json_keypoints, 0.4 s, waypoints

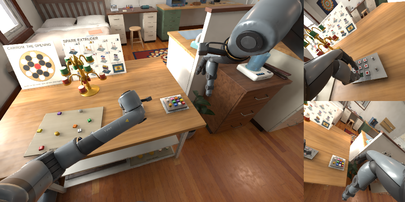R 493 -154 1141, 0 0 -100, 100 0 0, 96, tips 17 -13 122, 29 106 124, 6 107 125, -18 107 121. L 576 163 858, 4 2 -100, -83 -56 -4, 1, tips 18 -33 124, 24 -58 125, 6 -44 72, -13 -40 64. Camera 131 5 1404, 69 5 -72, 7 -100 0
{"right": {"points": [493.6, -154.6, 1261.5, 435.5, -154.5, 1141.6, 551.5, -154.5, 1141.4], "thumb": [16.8, -12.7, 121.9], "index": [29.1, 105.9, 123.5], "middle": [5.6, 107.0, 124.6], "ring": [-18.0, 106.8, 121.1]}, "left": {"points": [571.7, 160.0, 978.2, 567.5, 156.7, 857.8, 585.1, 168.5, 858.7], "thumb": [17.7, -33.0, 123.8], "index": [24.4, -57.7, 124.8], "middle": [5.6, -43.8, 71.8], "ring": [-13.2, -40.2, 63.8]}}

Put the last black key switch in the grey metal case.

{"right": {"points": [493.4, -153.7, 1261.8, 435.3, -153.7, 1141.8, 551.3, -153.6, 1141.7]}, "left": {"points": [571.9, 161.7, 973.8, 568.2, 158.3, 853.5, 584.8, 169.5, 854.3], "thumb": [18.4, -34.7, 123.4], "index": [24.5, -55.2, 124.1], "middle": [5.6, -43.8, 72.1], "ring": [-13.1, -40.2, 64.1]}}
